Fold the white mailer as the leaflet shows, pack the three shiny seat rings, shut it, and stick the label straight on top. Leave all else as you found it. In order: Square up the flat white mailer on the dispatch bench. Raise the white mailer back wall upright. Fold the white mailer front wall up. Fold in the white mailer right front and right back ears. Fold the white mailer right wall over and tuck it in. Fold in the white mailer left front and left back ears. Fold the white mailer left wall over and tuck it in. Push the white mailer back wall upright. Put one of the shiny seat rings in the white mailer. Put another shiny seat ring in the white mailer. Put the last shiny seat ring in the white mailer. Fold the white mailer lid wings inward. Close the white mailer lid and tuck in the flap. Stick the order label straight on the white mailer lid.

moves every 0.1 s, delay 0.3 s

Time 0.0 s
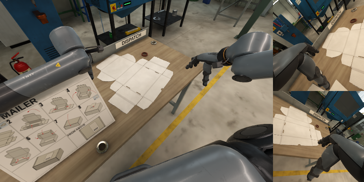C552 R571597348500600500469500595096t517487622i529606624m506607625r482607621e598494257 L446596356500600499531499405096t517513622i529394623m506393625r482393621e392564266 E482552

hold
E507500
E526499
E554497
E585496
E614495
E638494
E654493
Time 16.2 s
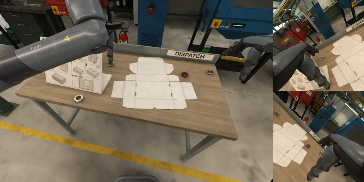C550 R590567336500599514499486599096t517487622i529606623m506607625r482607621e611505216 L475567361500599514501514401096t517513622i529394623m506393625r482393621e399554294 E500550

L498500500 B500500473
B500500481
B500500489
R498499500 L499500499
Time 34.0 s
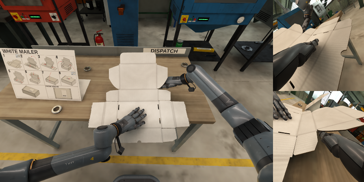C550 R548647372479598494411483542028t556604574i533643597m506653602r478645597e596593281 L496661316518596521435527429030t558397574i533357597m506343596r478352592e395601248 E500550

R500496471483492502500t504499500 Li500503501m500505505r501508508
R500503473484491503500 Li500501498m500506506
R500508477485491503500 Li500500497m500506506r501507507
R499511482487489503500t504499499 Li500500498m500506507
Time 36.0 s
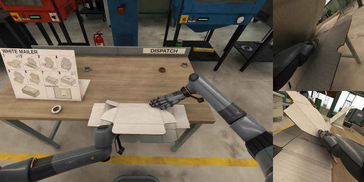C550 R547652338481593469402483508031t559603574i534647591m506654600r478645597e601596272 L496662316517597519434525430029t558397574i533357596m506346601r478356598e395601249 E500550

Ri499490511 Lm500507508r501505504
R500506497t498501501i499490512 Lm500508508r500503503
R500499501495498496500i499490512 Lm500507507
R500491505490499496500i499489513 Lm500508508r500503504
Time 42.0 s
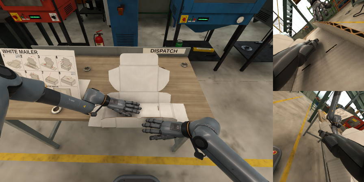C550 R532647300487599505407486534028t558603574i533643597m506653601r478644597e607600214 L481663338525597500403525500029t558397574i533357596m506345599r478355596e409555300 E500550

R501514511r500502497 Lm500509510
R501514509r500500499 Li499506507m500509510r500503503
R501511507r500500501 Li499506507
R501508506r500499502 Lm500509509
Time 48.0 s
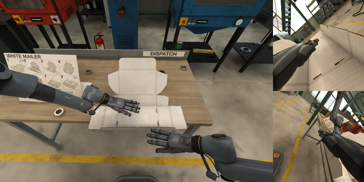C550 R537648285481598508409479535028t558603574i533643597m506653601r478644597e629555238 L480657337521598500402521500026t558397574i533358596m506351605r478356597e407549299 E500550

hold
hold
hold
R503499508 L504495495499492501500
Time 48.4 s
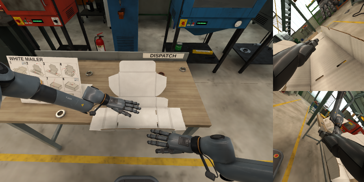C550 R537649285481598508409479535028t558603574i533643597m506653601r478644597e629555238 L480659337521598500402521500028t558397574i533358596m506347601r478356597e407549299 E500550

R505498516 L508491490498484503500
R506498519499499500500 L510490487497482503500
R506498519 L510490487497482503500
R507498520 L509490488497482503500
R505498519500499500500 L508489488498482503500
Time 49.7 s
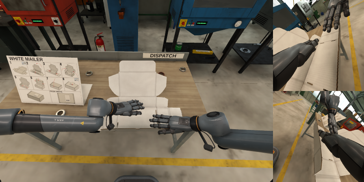C550 R542647305483598506407482533028t558603574i533643597m506653601r478644597e627549255 L490648324509600500422507438028t558397574i533358596m506347601r478356597e389569277 E500550

R498497521499499497500 L510491487497482503500
R499497520499499497500 L509490488498482504500
R499497520499499497500 L509490488498482504500
R498498520499499497500 L510490488497483503500e520514512
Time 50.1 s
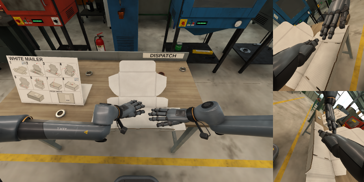C550 R542646314487599504406487531028t558603574i533643597m506653601r478644597e624547265 L494644319505600498442501419028t558397574i533358596m506347601r478356597e391575277 E500550

R498498520499499497500 L510491488497483503500
R499498519499499497500 L509491489498483504500
R500498512 L505494493498489503500
L502498497
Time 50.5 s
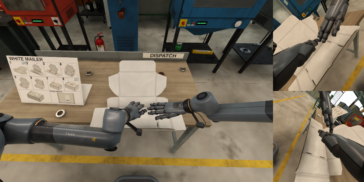C550 R541645323492600502405491530028t558603574i533643597m506653601r478644597e620544273 L498639314501600495466496406028t558397574i533358596m506347601r478356597e398583281 E500550

hold
hold
Li500500501
Lt508506504i499504506m500502502r500501501
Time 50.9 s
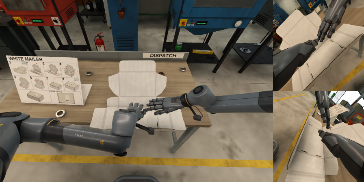C550 R541645328494600501405494529028t558603574i533643597m506653601r478644597e617542277 L500637311499600492482492402028t558397574i533358596m506347601r478356597e404587283 E500550

Lt522532520i499511512m500513511r501506506
Lt515562538i497526522m500523517r501512511
Lt483586546i497527520m500534519r503527519
Lt444588532m500528513r503527518
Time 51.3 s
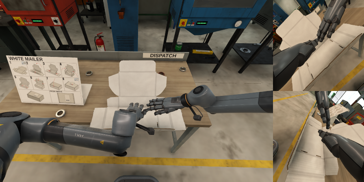C550 R541645328494600501405494529028t558603574i533643597m506653601r478644597e617542277 L500637311498600492481492402028t560398575i533358597m506348602r478356597e405587284 E500550

Lt443562513i498515507m500520507r502523512
Lt462531500m500512502r501513506
Lt486513496
Lt495505498m500504500r500503501
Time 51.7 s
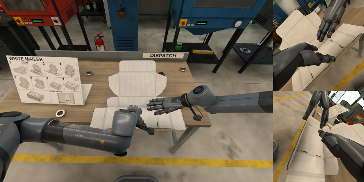C550 R541645328494600501405494529028t558603574i533643597m506653601r478644597e617542277 L500637311498600493481492402080t556479623i530386620m506381623r481380615e405587284 E500550

hold
Rt502499500i500499501
Rt516484509i499492509m500495506r500498502
Rt522456527i498484515m500481515r501491509
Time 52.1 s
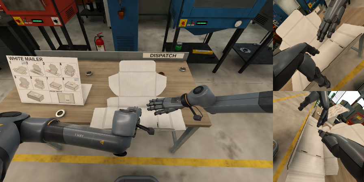C550 R541645328494600501405494529028t558603574i533643597m506653601r478644597e617542277 L500637311498600493481492402096t518512622i529398625m506393625r482393621e405587284 E500550

Rt504427543i496469523m500473518r502482515
Rt464410543i497476517m500462517r503470519
Rt440421524r502479513
Rt450451507i499490505m500482505r502485507
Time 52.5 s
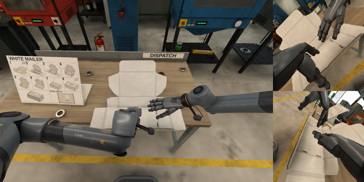C550 R541645328494600501405494529041t577579589i532632608m506642612r479639603e617542277 L500637311498600492481492402096t517513622i529398625m506393625r482393621e405587284 E500550

Rt476477497m500493501r501490504
Rt490492497
Rt495497499
hold
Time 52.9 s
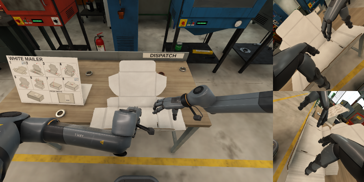C550 R541645328494600501405494529096t523492624i529609622m506609625r481613619e617542277 L500637311498600492481492402096t517513622i529398625m506393625r482393621e405587284 E500550

hold
hold
hold
hold
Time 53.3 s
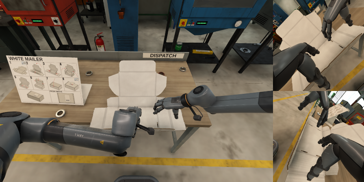C550 R541645328494600501405494529096t517488622i529607623m506607625r482607621e617542277 L500637311498600492481492402096t517513622i529398625m506393625r482393621e405587284 E500550

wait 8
R494513505499497495500e490505516
R489526510498494491500e476508533 L499503500
R490530508497495491500e473504534 L497519501500497500500
R495526504498498492500e480504523 L495535502500494500500
R498521500e488508513 L496538501
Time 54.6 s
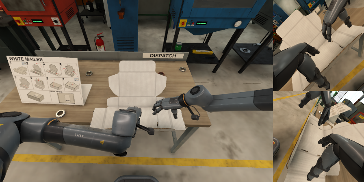C550 R540649330499600500404499526096t517487622i529607623m506607625r482607621e615544280 L500637311498600493481493402096t517513622i529398625m506393625r482393621e404587284 E500550

R500517498e495511506 L499533501
R501510499e498507502 L501524507
Re500505501 L500517514
L499510518
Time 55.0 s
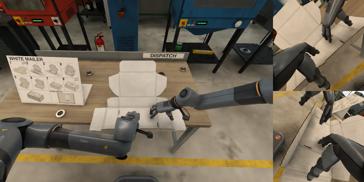C550 R539660331508600497403508523096t517487622i529607623m506607624r482607621e607547290 L499651311498600493487492401096t517513622i529398625m506393625r482393621e406591281 E500550

L499509517
L500509510
Rm500500502 L500510503
L499513501500499500500
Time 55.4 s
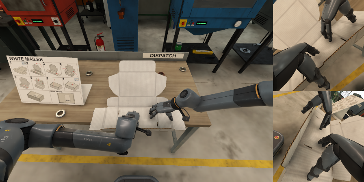C550 R538660331506600499403506523096t517487622i529607623m506607624r482607621e607548290 L498657317498600493486492401096t517513622i529398625m506393625r482393621e407592281 E500550

R503503500 L500511501
R515493502499499500500
R530482505499498502500 L499510500m500498501
R542480508500498503500
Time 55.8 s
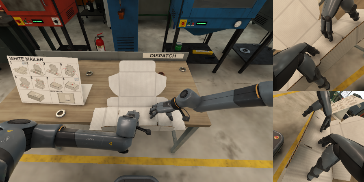C550 R538660332506600499403506523096t517487622i529607623m506607625r482607621e607549291 L499660319499600494487494401096t517514621i529398625m506394624r482393621e408593281 E500550

R548486508500499504500m500500499 L499509499t499498500m500497501
R550493511500499504500 Lm500496501
R548497516499499503500
R541500527495499501500 Lt500499500m500496501
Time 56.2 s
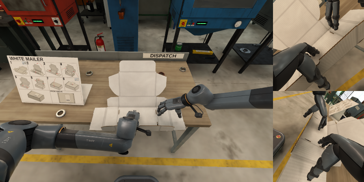C550 R554652334501600499402502521096t517487622i529607623m506607625r482607621e616546280 L499660319499600497487496401096t517513622i529398625m506395624r482393621e408594281 E500550

R532503539492499500500 Lt500499500
R525505547490499499500 Lt501498501m500496501
R522506547490499498500 Lt501498501
R512504531494499499500 Lt501497501m500495501
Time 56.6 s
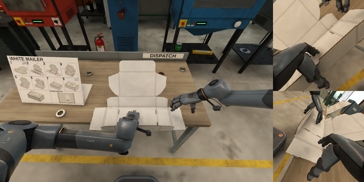C550 R572652344498600494402500519096t517487622i529607623m506607625r482607621e615550282 L499660319499600497487497401096t517511622i529398625m506394624r482393621e408594281 E500550

R504502512498500499500
Lm500494501
Lm500493500
Lt500503500
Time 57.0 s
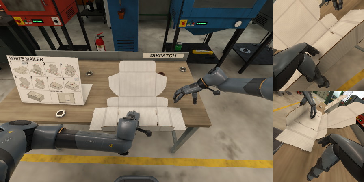C550 R578653355499599484402502518096t517487622i529607623m506607624r482607621e606557291 L499660319499600497487497401096t517509622i529398625m506395625r482393621e408594280 E500550

Lt499505500
R501502503 Lm500493500
R501503504 Lt500503499
hold
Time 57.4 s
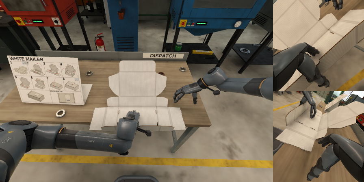C550 R578653356500599484402503518096t517487622i529607623m506607624r482607621e606557292 L499660319499600497487497401096t517510623i529398625m506393625r482393621e408594281 E500550

R500502503 Lm500498500
Lt500499500m500503501
Lt500499500i500496499m500506502
R500501500 Lm500508502
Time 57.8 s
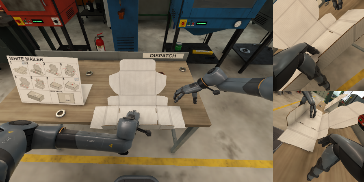C550 R578653356500599484402503518096t517487622i529607623m506607624r482607621e605557292 L499660319499600497487497401096t517514622i529397625m506384623r482393621e408594281 E500550

R501501495 L498507496495501500500i500496499m500510503
R501501490500502500500 L497507493496502500500m500512503
R501500488 L497507490496502501500i500501500m500514503e497497500
R501499486500502500500 L498507488496502501500m500516503
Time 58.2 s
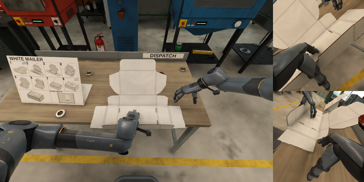C550 R578653356500599484402503518096t517487622i529607623m506607624r482607621e605558292 L499660319499600497487496401096t517513621i529394623m506384623r482393621e408594280 E500550

R502500486499502500500 L498507487495502500500i500499500m500518504
R502500487499502500500e507492494 L497507488495502500500m500518504
R501500492 L497507491i500496499m500519504
Lm500520504
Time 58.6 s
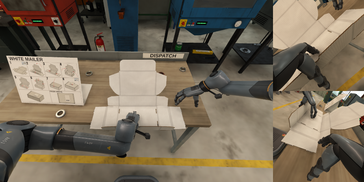C550 R579653350500599484402503521096t517487622i529607623m506607624r482607621e609554288 L498661316499600497484497401096t517512622i529397624m506386623r482393621e407593280 E500550

L498508495i500499499m500520503
R499501500 Lm500520503
Lm500520503
Lm500519503
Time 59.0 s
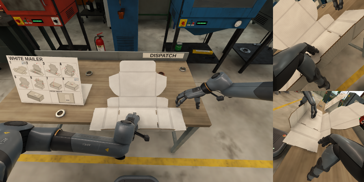C550 R579653347500599484403503523096t517487622i529607623m506607624r482607621e611552286 L498660315499600497482497402096t517513622i529393623m506389624r482393621e405593279 E500550

Li500500501
L498508495495500501500m500519503
Lm500519503
Lm500519503
Lm500519503
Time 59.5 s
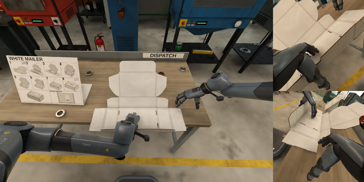C550 R579653347499599484403503523096t517487622i529607623m506607624r482607621e611552286 L498660315499600497482497402096t517513621i529394623m506392624r482393621e405593279 E500550

hold
Lt500499500
Lt500498500
hold
Lt500497500
Lt500496501i500502500m500517502
L498509495t499494502i499507501m500509500r500505500
L498509497t499496502m500506500
L499509498
L499508500m500508501r500504500
